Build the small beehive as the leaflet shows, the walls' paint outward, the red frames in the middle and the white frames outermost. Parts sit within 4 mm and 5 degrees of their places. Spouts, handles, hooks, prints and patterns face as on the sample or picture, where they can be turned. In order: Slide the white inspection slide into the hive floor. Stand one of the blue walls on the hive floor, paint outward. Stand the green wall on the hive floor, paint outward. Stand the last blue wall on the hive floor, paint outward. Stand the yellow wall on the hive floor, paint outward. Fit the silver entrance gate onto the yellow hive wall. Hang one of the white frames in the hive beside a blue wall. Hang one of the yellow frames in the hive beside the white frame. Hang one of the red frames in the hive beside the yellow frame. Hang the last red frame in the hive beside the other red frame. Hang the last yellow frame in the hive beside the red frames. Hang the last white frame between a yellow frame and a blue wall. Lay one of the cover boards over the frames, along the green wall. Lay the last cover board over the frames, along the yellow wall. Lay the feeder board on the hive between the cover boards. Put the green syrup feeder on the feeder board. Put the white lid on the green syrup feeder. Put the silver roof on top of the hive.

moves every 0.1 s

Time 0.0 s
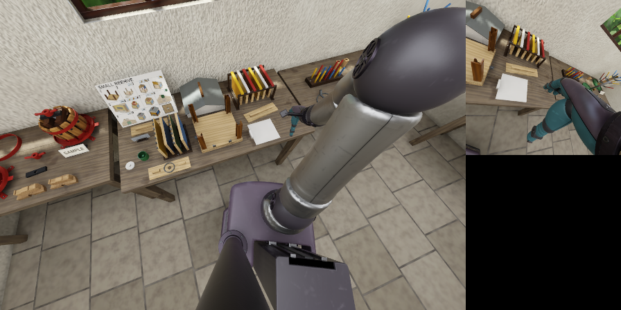C565 R572654364500600500509500600096t515488623i521606624m504606625r487607622l472604602e552529292 E505566

R500499499
B501504504
B504513515
B508527531
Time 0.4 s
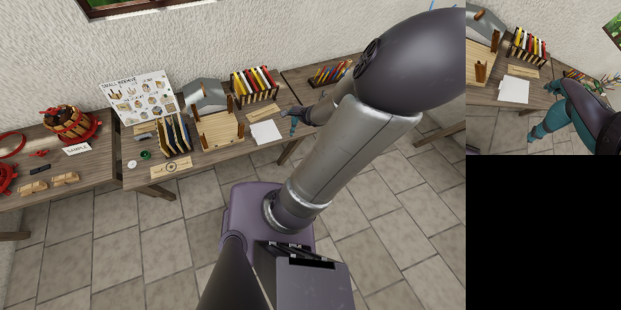C565 R571654364500600500509500600096t515488623i521606624m504606625r487607622l472604602e552529292 E505566

B512540546
B514551557
R497500500 B516559566
B516563571
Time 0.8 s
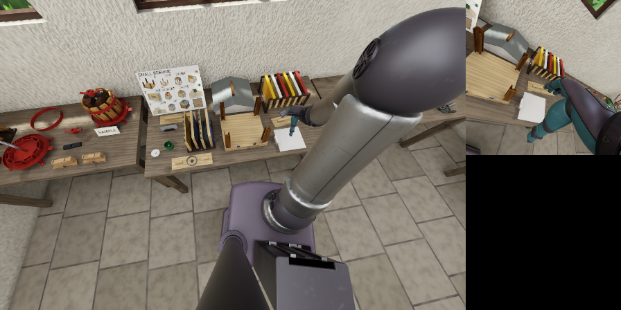C565 R572654364500600500509500600096t515488623i521606624m504606625r487607622l472604602e556529290 E505566

B516563571
B515560568
B514554561
B512544551
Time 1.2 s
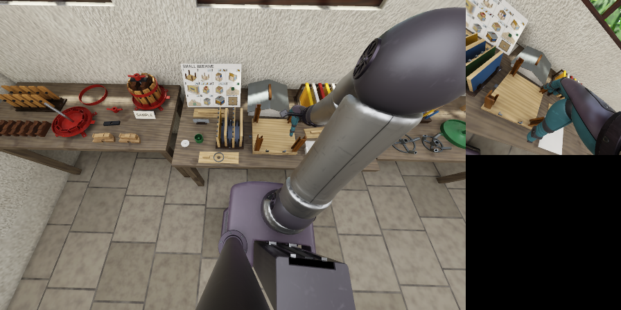C566 R572654363501600499509501600096t515488623i521606624m504606625r487607622l472604602e556528290 E505566

B509532538
B506519523
hold
hold
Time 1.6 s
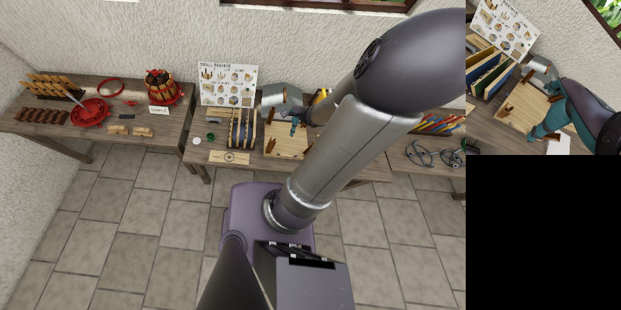C566 R573654363501600499509500600096t515488623i521606624m504606625r487607622l472604602e553528292 E505566

hold
hold
hold
hold
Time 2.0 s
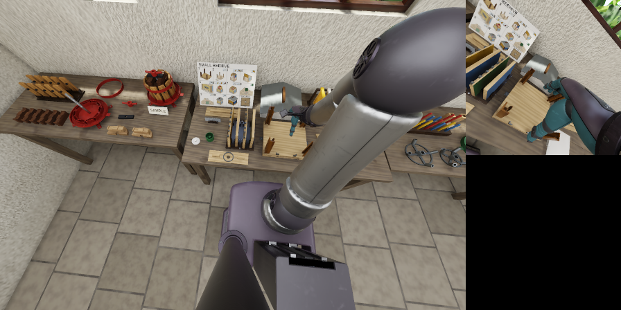C565 R572654364500600500509500600096t515488623i521606624m504606625r487607622l472604602e552529292 E505566

hold
hold
hold
E495487
E487466
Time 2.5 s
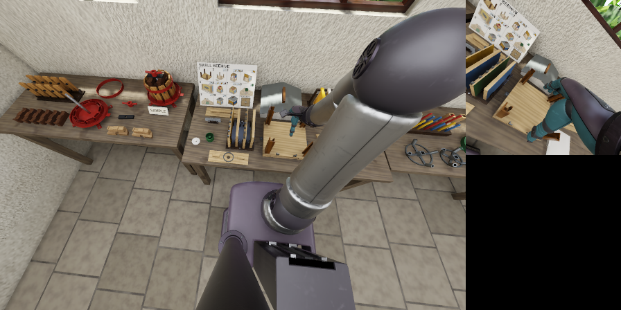C564 R571654364500600500508500600096t515488623i521606624m504606625r487607622l472604602e552529292 E505565

E479446
E478444
E484460
hold
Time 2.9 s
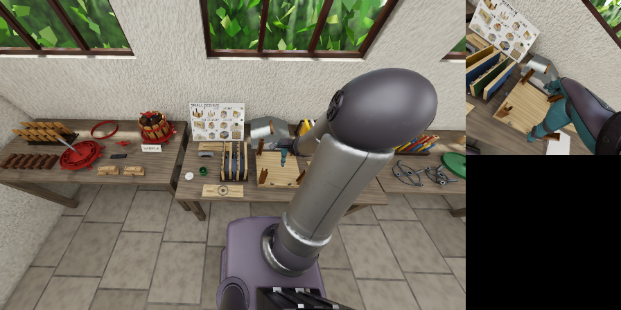C553 R561657366500600500501500600096t515488623i521606624m504606625r487607622l472604602e547531293 E501554

hold
hold
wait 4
Rr500497501
Ri501500500m501500500r500476499l501488505
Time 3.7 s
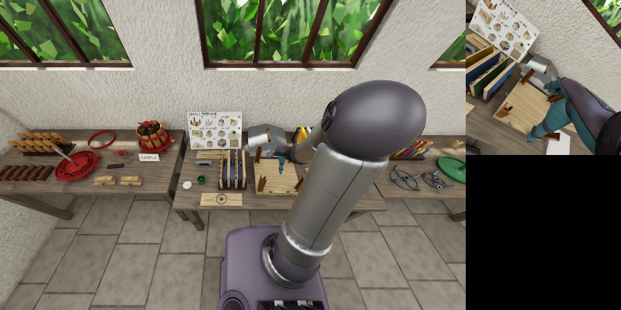C552 R560657366500600500499500600096t515488623i521606624m504606625r487606622l472604602e547532293 E500552

Ri502500500m502500500r501442481l504457504
Rr502439455l507437481
Ri502500500r503460449l506449456
Rl503476456
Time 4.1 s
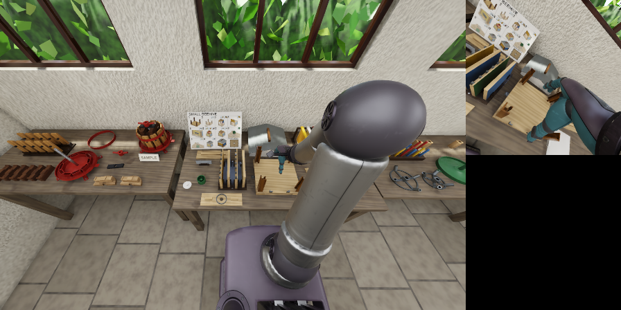C552 R560657366500600500499500600096t515488623i523605624m506606625r489541582l478541587e547532293 E500552

Rl500498474
Rr500499496l500500494
R502500499500499500500t500508501i500489501m500492500r500501496l500501497
R509500499500495499500t500512501i500485501m500488500
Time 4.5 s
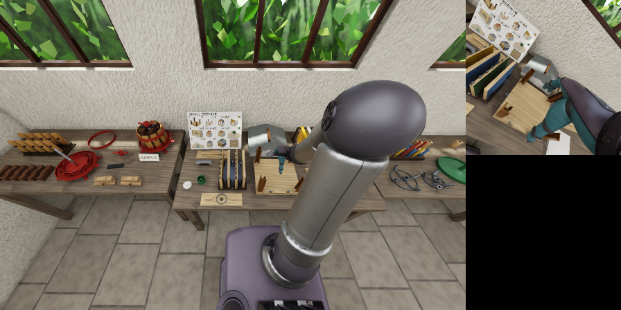C552 R560657366500600500499500600096t515489623i524603625m506605625r490539568l478538562e547532293 E500552

R518500499500490498500t500512501i500486500m500488500
R529502500500483497500t500512500i500489500m500488500
R536504499500479497500t500513500i500488500m500488500
R541507499499476496500t500513500i500487500m500488500
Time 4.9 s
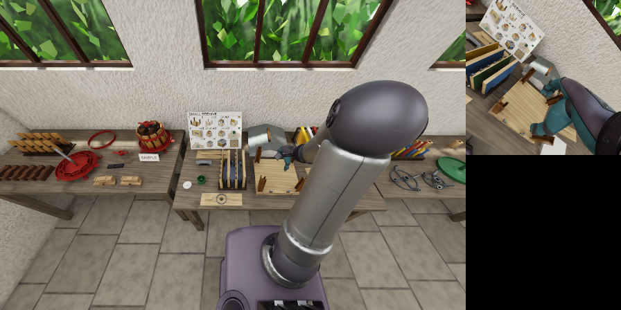C552 R567658366503600500485501599066t515505624i524585625m506589625r490540566l478539560e550533295 E500552

R543509498499475496500t500512500i500488500m500488500
R543512498498474495500t500511500i500488500m500488500
R544514498498474496500t500510500i500495500m500488500
R543516498498474496500t500509500i500495500m501493500
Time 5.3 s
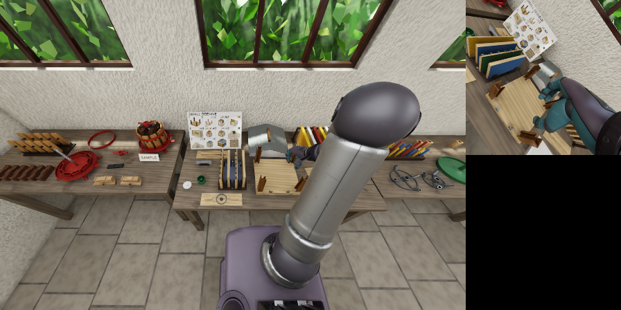C552 R580661366508600500459504591038t515519624i524570625m506574625r490540566l478539560e557538303 E500552

R543516499497475496500t500502500i500497500m501495500
R543517499497475495500t500503500m500497500
R543517499497475495500m500498500
R543517499497474495500t501509498i499496499m500495498r500500498l501500498
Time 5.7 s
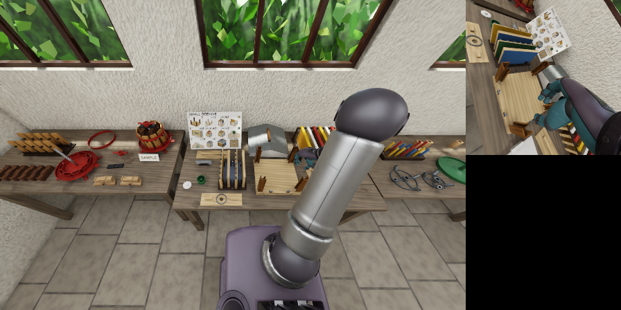C552 R593666366512599499436509576029t515524624i524568625m506568625r490540566l478539560e565545311 E500552

R543517499497474496500t500501500i500499500m500499500r499500500l501500500
R543517499496474496500t500501500r500500501e528530520
R542518499496475496500i500502500r500500501
R543518499495475495500i500501500
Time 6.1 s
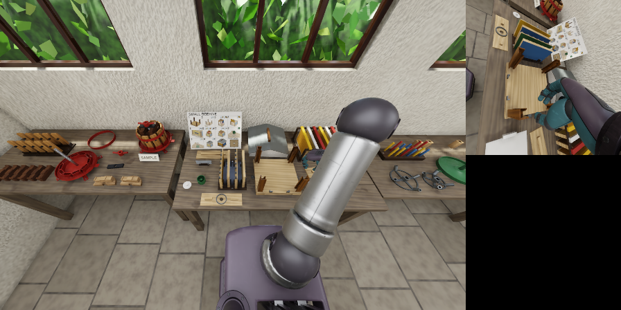C552 R607672366517599500418514555025t515527624i524567625m506567625r490540566l479539560e574554318 E500552

R542517499495475495500
R542517499495475495500
R542518499495475495500
R542522499494475495500
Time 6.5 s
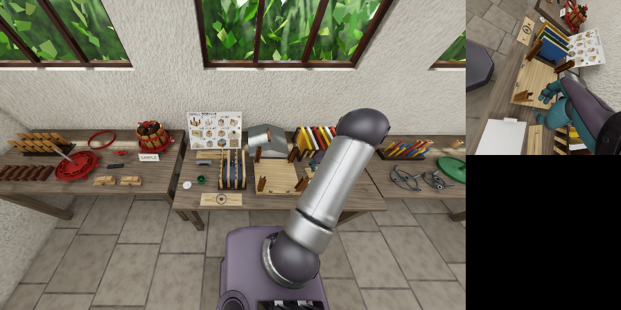C552 R620677367522598500407521530026t515526624i524567625m506567625r490540566l479539560e581564323 E500552

R541528500494476495500
R536541500494479496500e517554522
R529554500495483497500
R518565499497489498500
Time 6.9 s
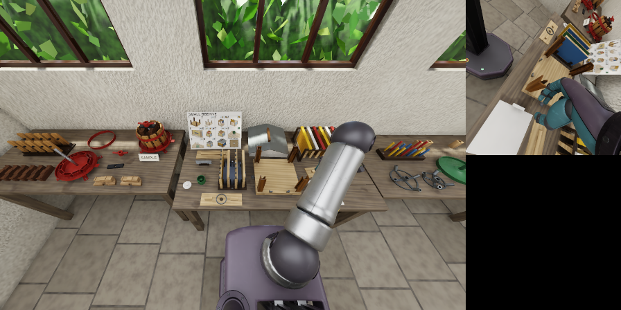C552 R632689367526597499404526506026t515526624i524567625m506567625r490540566l479539560e587580330 E500552

R509572499
R503575498500497499500
R500576499
R499576499e513562501
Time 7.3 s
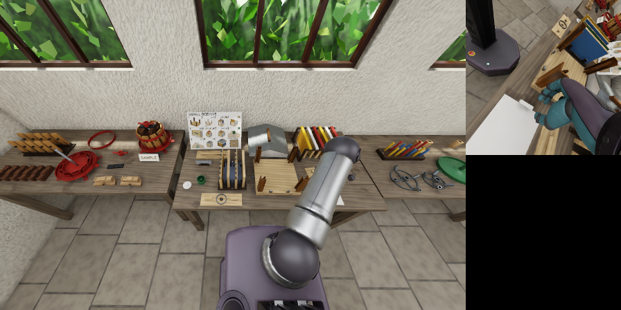C552 R635712367527596499404527500026t515526624i524567625m506567625r490540566l479539560e591599333 E500552

R499572499
R499562499
R499546499
R498528499
